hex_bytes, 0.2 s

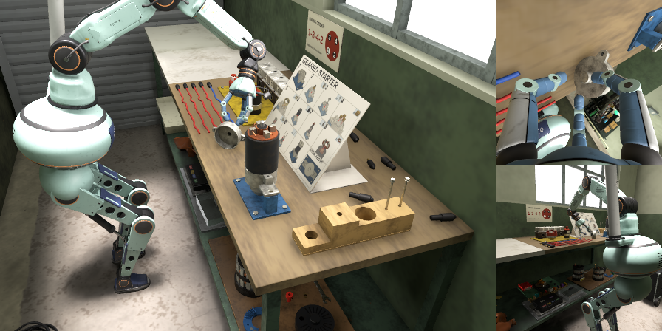R -41 658 1289, -24 77 -59, -28 -64 -72, 44, tips 0 -30 147, 26 15 147, -26 15 147. Base. Camera 1509, 0 55 84, 100 0 0

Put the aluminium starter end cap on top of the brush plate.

7FF809832800800800B10800800800800800800800800800800800800
